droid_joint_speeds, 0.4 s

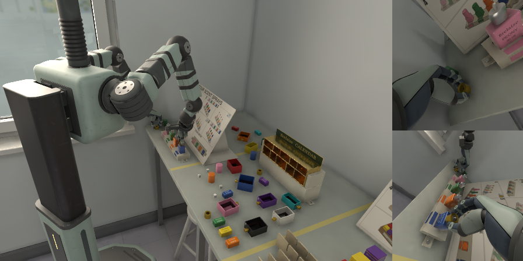R joints 117 -9 -10 116 -39 25 -47, 444 -112 82, 0 0 -100, 71 70 0, 16, tips 13 25 104, 20 54 105, 5 53 105, -8 36 47. L joints 101 2 -4 80 -14 14 -16, 593 190 19, 0 -1 -100, -97 26 0, 19, tips 13 -22 105, 20 -53 106, 6 -53 105, -9 -35 51. Torso joints 817. Base. Camera -420 -781 708, 74 50 -46, 57 -82 2

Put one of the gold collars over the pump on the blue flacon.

[0.01, 0.00, 0.00, 0.01, 0.00, 0.00, 0.00, 0.77, -0.003, -0.038, 0.011, 0.002, 0.022, 0.006, 0.000, 0.020, 0.006, 0.000, 0.000, 0.000, 0.00, 0.00, 0.00, 0.00, 0.00, 0.00, 0.00, 0.95, 0.000, -0.001, -0.002, 0.000, 0.000, 0.000, 0.000, 0.000, 0.000, 0.000, 0.002, 0.007, 0.000, 0.000, 0.000, 0.000]
